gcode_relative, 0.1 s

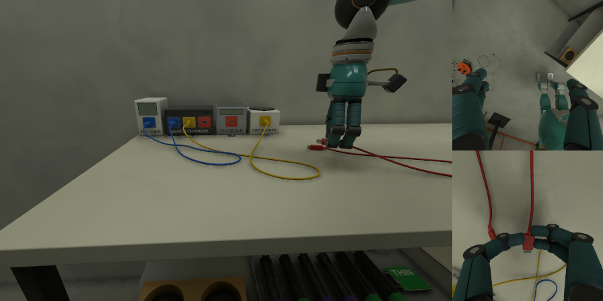R 344 -428 35, 0 0 -100, -63 78 0, 9, tips 0 -13 128, 12 12 130, -12 15 130. L 521 314 336, 0 0 -100, 0 -100 0, 126, tips 0 75 145, 12 -74 147, -12 -74 147. Base. Head -34 20. Camera 168 -53 153, 78 -53 -34, -56 -83 0

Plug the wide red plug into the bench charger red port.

T1 G91 G1 X0.0 Y0.0 Z0.0 A0.0 B0.0 C0.0 S0.0
T1 M100 (thumb) 0.0 1.2 -1.1
T1 M100 (index) 0.0 -1.0 -1.0
T1 M100 (middle) 0.0 -1.0 -1.0
